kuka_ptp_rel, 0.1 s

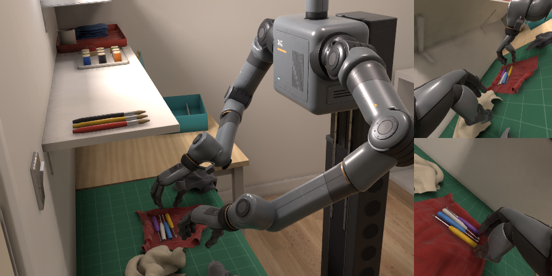R joints 15 34 -61 101 -18 -62 79, 513 -81 833, 18 -2 -98, 98 -1 18, 30, tips 17 24 123, 26 70 124, 6 70 124, -15 71 121. L joints 16 75 -63 105 9 12 44, 487 205 883, 23 -32 -92, -59 71 -39, 40, tips 17 -19 124, 26 -75 125, 6 -75 125, -15 -75 121. Torso joints 757. Base. Camera 732 1206 1581, -25 -89 -38, -95 29 -6

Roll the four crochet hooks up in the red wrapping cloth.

R: PTP_REL {A1 0.37, A2 0.53, A3 0.48, A4 0.05, A5 1.25, A6 0.52, A7 -0.83}
R: GRIP(34.2)
R: SET_thumb({thumb_x 0.0, thumb_y -1.5, thumb_z 0.0})
R: SET_middle({middle_x 0.0, middle_y 1.1, middle_z 0.0})
L: PTP_REL {A1 0.58, A2 -2.08, A3 0.40, A4 0.70, A5 0.37, A6 -5.42, A7 1.10}
L: GRIP(41.1)
